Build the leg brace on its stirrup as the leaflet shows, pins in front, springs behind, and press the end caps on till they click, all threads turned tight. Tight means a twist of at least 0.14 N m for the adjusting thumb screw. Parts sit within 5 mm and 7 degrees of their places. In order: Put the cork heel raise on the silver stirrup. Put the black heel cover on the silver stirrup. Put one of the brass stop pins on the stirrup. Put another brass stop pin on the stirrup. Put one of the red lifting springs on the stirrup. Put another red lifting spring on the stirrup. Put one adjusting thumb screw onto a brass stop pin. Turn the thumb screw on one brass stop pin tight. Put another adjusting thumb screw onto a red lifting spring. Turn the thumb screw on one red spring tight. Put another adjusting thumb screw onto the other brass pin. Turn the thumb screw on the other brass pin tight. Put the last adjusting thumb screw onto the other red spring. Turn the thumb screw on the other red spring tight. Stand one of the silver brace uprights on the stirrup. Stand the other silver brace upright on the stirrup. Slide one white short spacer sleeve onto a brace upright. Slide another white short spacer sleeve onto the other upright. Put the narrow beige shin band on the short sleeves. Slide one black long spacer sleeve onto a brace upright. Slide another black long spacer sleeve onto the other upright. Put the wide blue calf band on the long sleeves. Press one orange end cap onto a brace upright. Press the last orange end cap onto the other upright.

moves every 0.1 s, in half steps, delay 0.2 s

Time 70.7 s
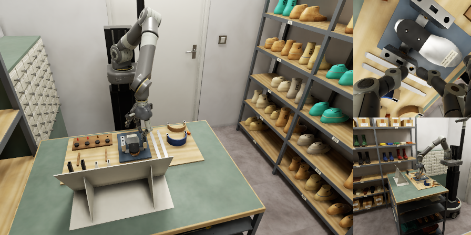C533 R461684494498600502429497570016t500479676i530608670m500518678r470612667e467556572

Ri500511491
Rt500497501r500505496
hold
Rt500499501
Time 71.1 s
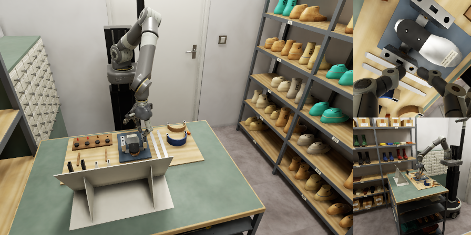C533 R461684494498600502429497570020t500475675i530622659m500519678r470620661e467556572

R500498500t500500501
R499488501
R491476502m500502500
R471472507t500502500e479474506
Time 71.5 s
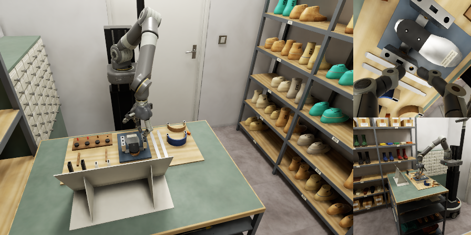C533 R461684494498600502429497570021t500475676i530624657m500519678r470625657e467555573

R446474512e469470504
R416488518501500501500e463472501
R394500524
R384510528
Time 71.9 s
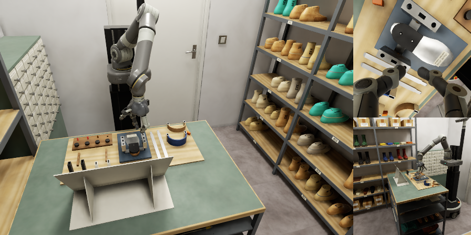C533 R453678496498600502429497570021t500476676i530624657m500521678r470625657e460549574

R380520529501500501500
R381526528
R386530527503500503500
R386534527
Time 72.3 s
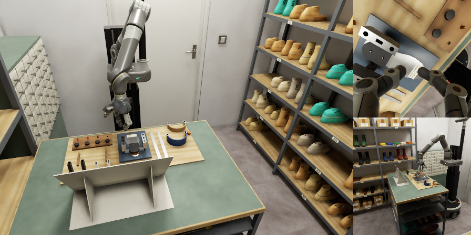C533 R427681502497600503429496570021t500477676i530624657m500521678r470625657e450546570

R389542527
R400548524
R417552519
R448544515
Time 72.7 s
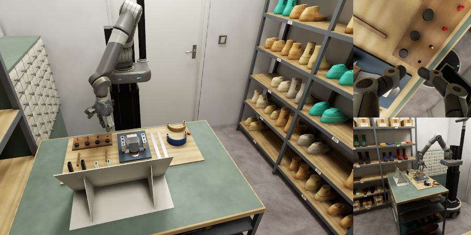C533 R402690508496600504429495570021t500477676i530624657m500521678r470625657e439549561

R477532508
R494516503
hold
R500500500
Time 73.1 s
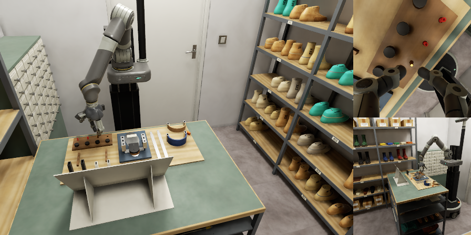C533 R392699511496600504429494570021t500477676i530624657m500521678r470625657e434552555

hold
R500502500
R499512499501502501500
R499522499
R500526500
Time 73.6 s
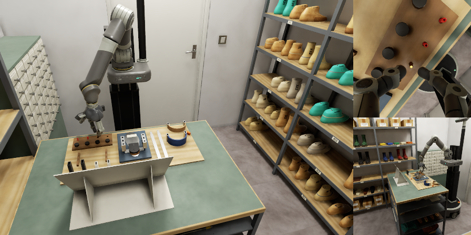C533 R392699511496600504429494570021t500477676i530624657m500521678r470625657e434553554

R500524503
R500514500
R500504500
Rt500505500m500495500
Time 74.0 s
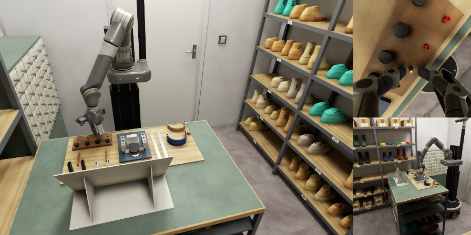C533 R392704511495600504429494571020t500478676i530624657m500521678r470625657e434556552

hold
Rt500505500
Rt500505500m500495500
Rt500505500m500495500
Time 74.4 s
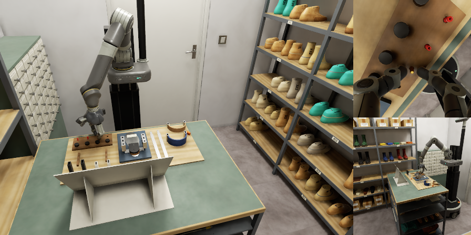C533 R392704511495600504429494570013t500481676i530624657m500517678r470625657e434556552

Rt500505500m500495500
Rt500505500m500495500
Rt500502499m500497499r500499500
Rt500504498i500496503m500492496r500496503
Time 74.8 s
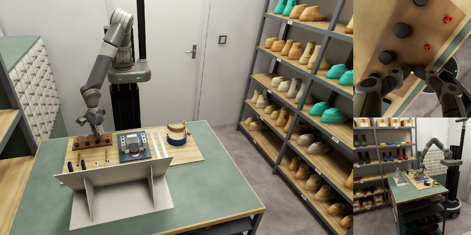C533 R392704511495600504429494570005t500484676i530624657m500513678r470625657e434556552

Rt500507496i500493506m500487494r500493506
Rt500508496i500493506m500487494r500492506
Rt500509497i500492506r500492506
Rt500508497i500492506r500492506
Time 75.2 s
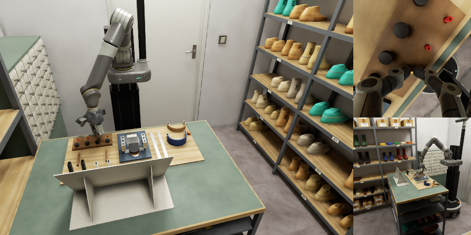C533 R392705511495600504429494570003t500485675i530620661m500512678r470620660e434556552

Ri500492506r500492505
Ri500492505r500492505
R500494500i500492505r500492505
R500482500i500492505r500492505
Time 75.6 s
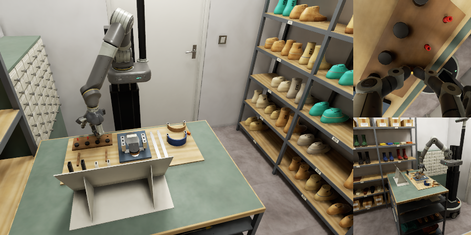C533 R392705511495600504429494571003t500485675i530611668m500512678r470610668e434556552

R507466496i500492505r500492504
R520452489t500505498i500492504m500492497r500491504
R542444478t500503499i500497501m500495498r500495503
R565440462t500504499i500501499m500494498r500501500
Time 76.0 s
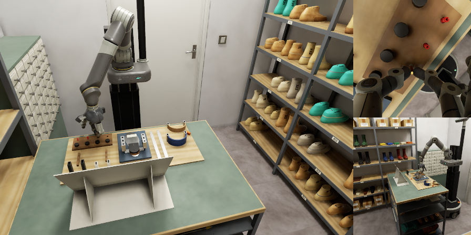C533 R393699510495600504429494571003t500485675i530602674m500512678r470601673e436552556

R584442452i500502499m500493497
R593444447t500506498i500499500m500491497r500499500
R597450446t500507497i500496502m500490496r500497501
R598458444t500508497m500488495
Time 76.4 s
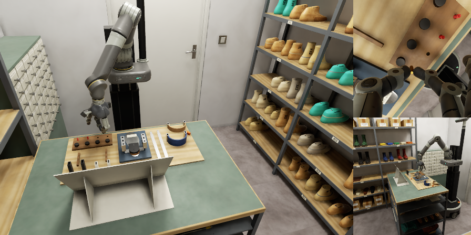C533 R408686502495600504429494571004t500485676i530600674m500512678r470600674e446549563

R591470448i500497502m500487495r500498501
R577484456i500498501r500498501
R554500470
R530512483t500507497i500498500m500490495
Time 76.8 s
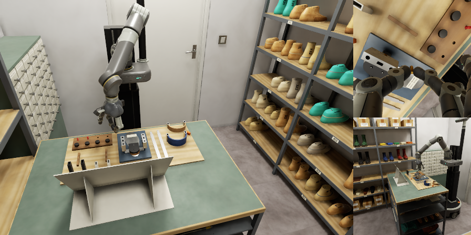C533 R429678490495600505429493571003t500486676i530596676m500512678r470596675e455553565

R513514493t500506498m500491496r500499501
R504508496t500503499i500501499m500495498r500501500
R501502499499498499500i500506498r500505498
Ri500508497r500506497
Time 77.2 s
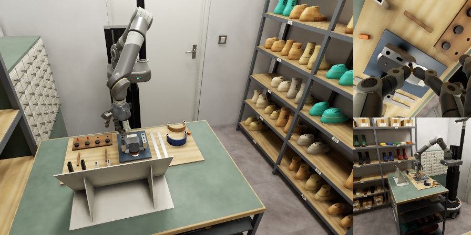C533 R435680487495600505429493571003t500485676i530594676m500512678r470595676e457556563

Ri500507497r500507497
R497502500
R499510501499500499500i500503498r500504498
R499516501
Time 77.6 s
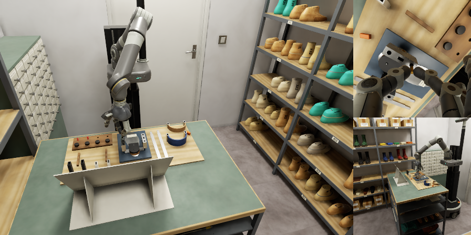C533 R435680487495600504429494570004t500485676i530602673m500512678r470602673e456555563

R499518501
R499514501
R500508500
hold
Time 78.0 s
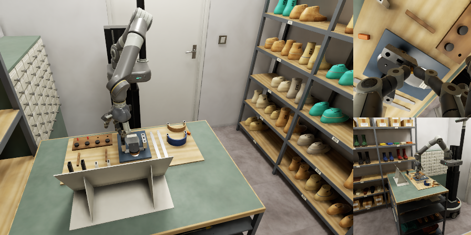C533 R435683487496600504429494570004t500485676i530604672m500512678r470604672e456557562

hold
Rt500502499m500497499
Rt500499500m500499500
Rt500498500m500501500
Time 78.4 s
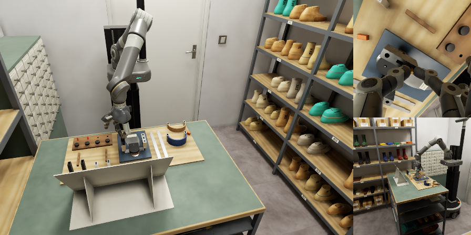C533 R435684487496600504429495570004t500485676i530604672m500512678r470605672e456557562

Rt500497500m500503500
Rt500496500m500504500
Rt500494500i500506497m500506499r500506497
Rt500493500i500513492m500505500r500513492
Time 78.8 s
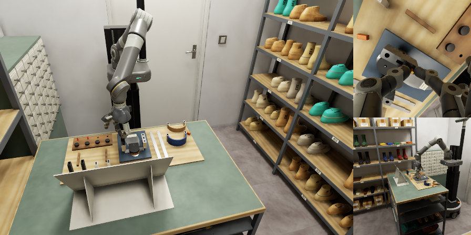C533 R435684487496600504429495570008t500484676i530604672m500514678r470605672e456557562

Rt500494500i500515489m500503500r500514490
Rt500495500i500512491r500511491
Rt500496501i500509493r500509492
Ri500506495r500509492
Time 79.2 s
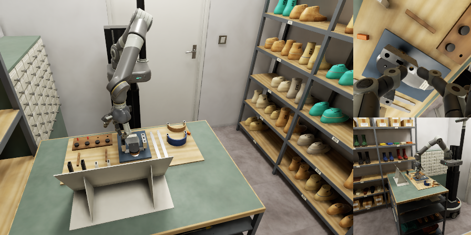C533 R435684487496600504429495570018t500478675i530616664m500519678r470616665e456557562

Rt500498501r500507494
Rt500499501i500501499r500503497
Ri500504497r500505496
Rt500500501
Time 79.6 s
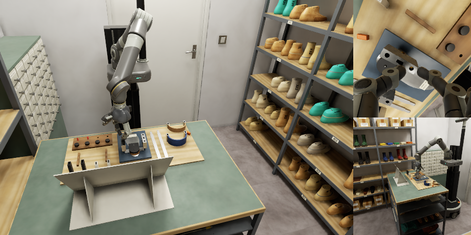C533 R435684487496600504429495570020t500476676i530622660m500519678r470621660e456557562

R499494501i500502498
R494482503i500501499
R480476508t500502500
R458478514t500502499
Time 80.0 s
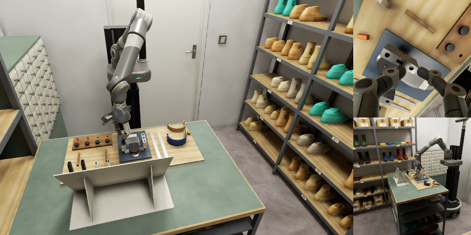C533 R435683487496600504429495570020t500476677i530625657m500519678r470623659e456556563

R431488523t500501499m500501500
R405504533
R391516541
R387526542
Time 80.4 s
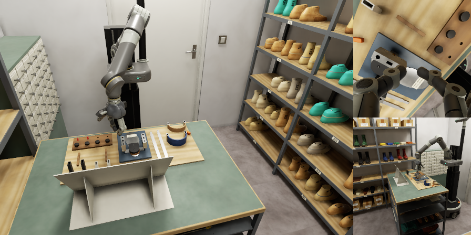C533 R423679491496600503429495570019t500478676i530625657m500520678r470623659e450551564

R385534541
R388540541501500501500
R395546540
R407552535
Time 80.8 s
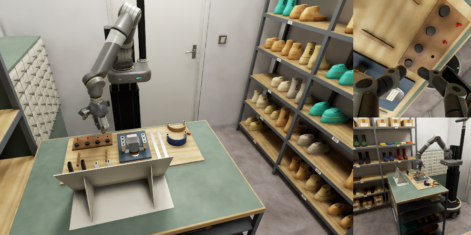C533 R398686500496600504429495570020t500477676i530625657m500520678r470623658e437550558

R431550526
R461540514
R484524506
R497510503
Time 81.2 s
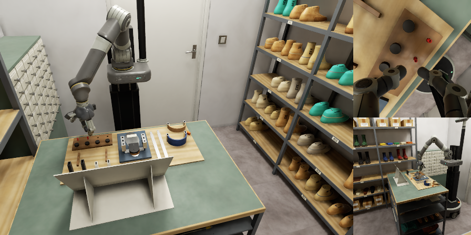C533 R380697507496600504429494570020t500477676i530625657m500520678r470623658e428555551

hold
hold
hold
R501510499500502500500e493504495
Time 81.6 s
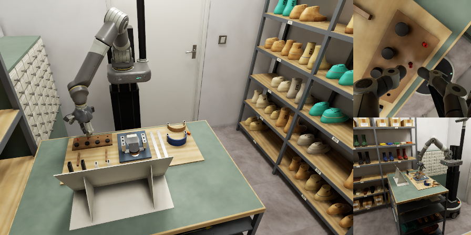C533 R379699507496600504429494570020t500477676i530625657m500520678r470623658e427555551

R501522499
R500526500
R500524500
R500514500
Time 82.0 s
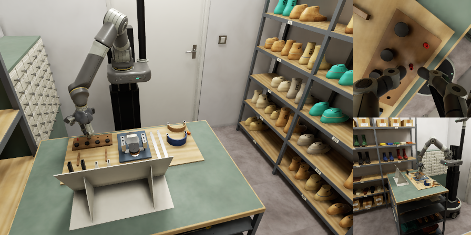C533 R379703507496600504429494570020t500477676i530625657m500520678r470623658e426557549

hold
hold
Rt500503500m500496500
Rt500504500m500495500
Rm500495500
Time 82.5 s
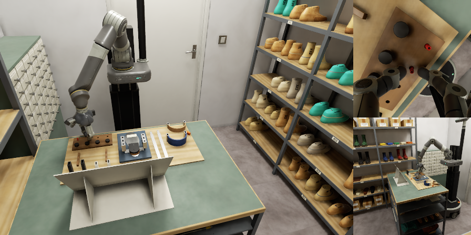C533 R379705507496600504429494570019t500477676i530625657m500520678r470623658e426558548

Rt500504500m500495500
Rt500504500m500495500
Rt500504500m500495500
Rt500504501m500495500
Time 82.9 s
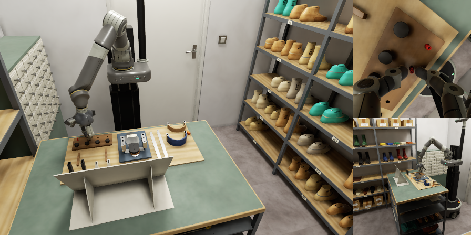C533 R379705507496600504429494570010t500481675i530625657m500515678r470623658e426558548

Rt500499500m500498499
Rt500502499i500498502m500494497r500500499
Rt500506497i500493506m500489495r500497503
Rt500508496m500487494r500493506
